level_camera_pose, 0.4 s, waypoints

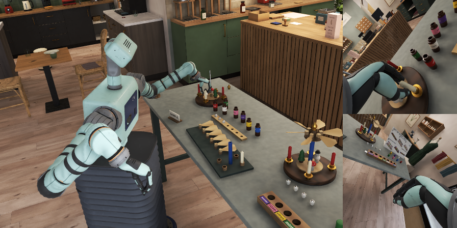R -142 617 738, 0 100 0, 96 0 -27, 0, tips 12 36 104, 18 44 105, 3 41 105. L 147 826 1909, 1 100 -1, -99 1 -17, 22, tips 13 -22 105, 18 -56 106, 4 -56 105. Base. Camera 928, -4 45 89, 100 10 0
R464654434500600500596500473000t500500500i500500500m500500500 L537706727501600499401501483022t500500500i500500500m500500500 B500500500

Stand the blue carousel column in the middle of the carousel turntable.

Rt500504499i500498499m500499499 L537697725501600499401501484029t500505500i500495500m500495500
